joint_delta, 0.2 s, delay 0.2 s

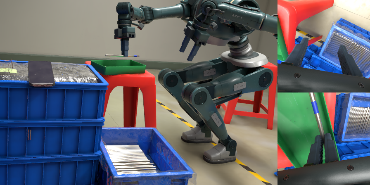R joints 76 1 -71 58 -101 88 -141, 540 60 550, -4 25 -97, -24 94 25, 7. L joints 33 86 -26 122 102 -81 39, 366 321 615, 13 -33 -94, -7 94 -34, 60. Torso joints 10. Camera 1072 1542 817, -38 -89 -27, -93 35 13

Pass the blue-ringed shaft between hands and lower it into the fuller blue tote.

R471485600500558430516494 L558330505447470539586478 T498
